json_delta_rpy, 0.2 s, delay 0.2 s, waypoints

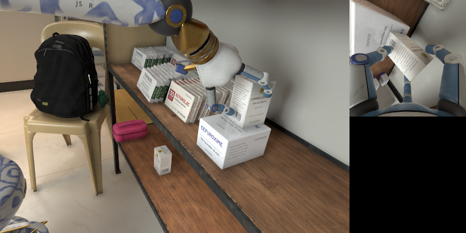R 710 -223 539, 76 -3 -64, 64 -2 76, 83, tips 0 -48 146, 44 25 147, -44 24 147. Camera 342 -559 732, 44 75 -48, 88 -48 6

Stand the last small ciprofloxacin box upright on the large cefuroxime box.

{"arm": {"position": {"x": -4.0, "y": 0.2, "z": 1.4}, "rotation": {"roll": 0.1, "pitch": 0.6, "yaw": 0.0}, "grip": 0.63, "thumb": {"thumb_x": 0.0, "thumb_y": -6.1, "thumb_z": 0.5}, "index": {"index_x": 3.2, "index_y": 2.6, "index_z": 0.0}, "middle": {"middle_x": -2.6, "middle_y": 2.7, "middle_z": 0.0}}}
